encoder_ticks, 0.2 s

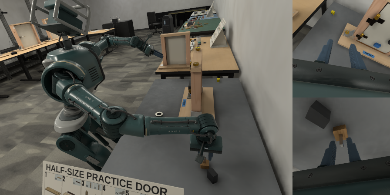R joints 67 46 -69 45 90 -78 105, 576 -421 798, 8 23 -97, -94 34 0, 26. L joints 106 78 -104 125 50 -51 57, 524 305 1031, 82 -8 -57, -10 -100 1, 39. Torso joints 356. Base. Camera 384 -916 1378, -1 88 -48, 99 -7 -14
2808,2570,1263,2565,3071,1164,3246,26,3253,2930,868,3467,2622,1463,2701,39,356,0,0,2048

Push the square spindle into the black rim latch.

2808,2570,1263,2565,3071,1163,3245,0,3253,2930,869,3467,2622,1463,2701,39,356,0,0,2048
